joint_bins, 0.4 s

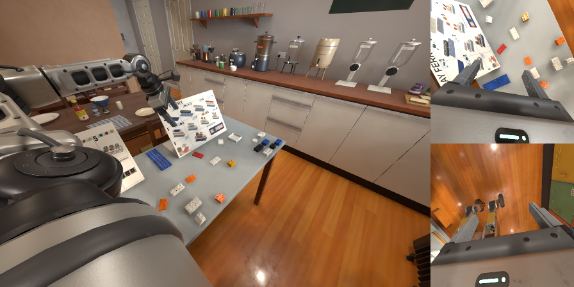R joints 104 79 -99 143 -84 91 -116, 271 -260 260, 0 0 -100, 0 -100 0, 110. L joints 64 108 -62 100 -79 67 -48, 360 556 311, 42 0 -91, -61 -74 -28, 92. Torso joints 473. Base. Head 45 38. Camera 101 61 579, 56 56 -61, 71 -71 0

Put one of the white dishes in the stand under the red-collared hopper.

127 126 127 125 128 127 127 255 127 127 128 127 127 128 128 213 128 138 128 126 128 128
